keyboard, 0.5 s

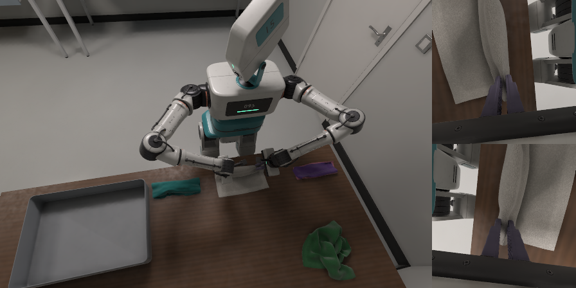R 106 1036 443, 5 95 31, 19 29 -94, 14. L 295 1036 482, -16 95 26, -19 -29 94, 9. Base. Camera 1888, 5 86 51, 100 -6 0

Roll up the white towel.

R> d1 r3 w3 i14 j3 x6 L> a1 r2 w2 i13 j3 x3
